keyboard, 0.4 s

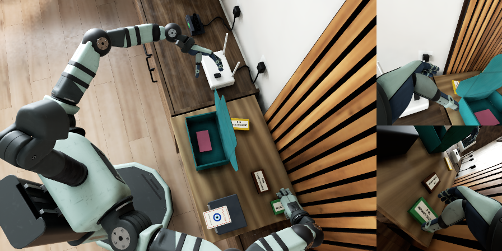R 360 1074 62, 13 99 4, -27 0 96, 72, tips 13 -3 105, 18 82 105, 3 82 105, -10 83 102. L 84 944 552, 26 50 -83, -95 0 -30, 81, tips 13 10 103, 18 -89 104, 3 -90 105, -11 -90 102. Base. Camera 1135, 0 94 33, 100 0 0

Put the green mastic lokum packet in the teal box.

R> d5 f19 w1 q1
